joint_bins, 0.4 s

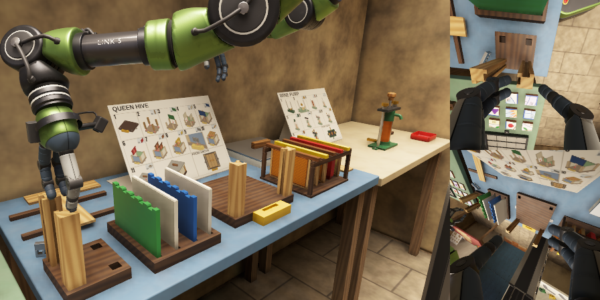R joints 17 49 40 70 -112 100, 657 -236 369, -27 50 -82, -14 -87 -48, 75, tips 0 -46 146, 12 46 147, -12 46 147. L joints 22 38 46 -27 -111 -47, 580 462 203, 3 -2 -100, -93 36 -3, 44, tips 0 31 145, 12 -30 146, -12 -30 146. Torso joints 815. Base. Camera 114 828 455, 40 -87 -29, -90 -43 3

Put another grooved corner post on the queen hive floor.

128 128 128 128 128 128 152 128 128 128 128 128 128 128 128 128 127 137 93 131 150 139 90 128 128 128 128 128 128 128 128 128 128 128 128 128
